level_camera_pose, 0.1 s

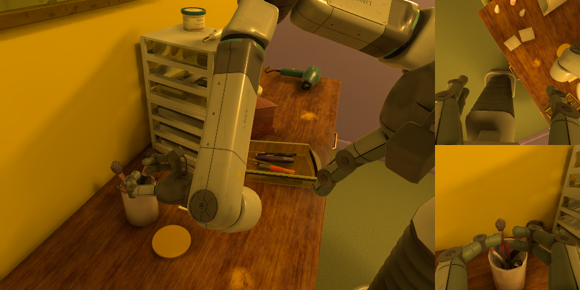R -148 392 460, -81 15 56, 57 0 82, 16, tips 0 -17 130, 12 15 130, -12 16 130. L 156 195 153, 0 100 0, -53 0 85, 126, tips 0 75 145, 12 -74 147, -12 -74 147. Camera 1335, 2 57 82, 100 -4 0
R463598365419515556557500582016t500500500i500500500m500500500 L539549288500600500447500585126t500500500i500500500m500500500

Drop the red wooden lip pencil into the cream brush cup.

R463596365419515556557500582016
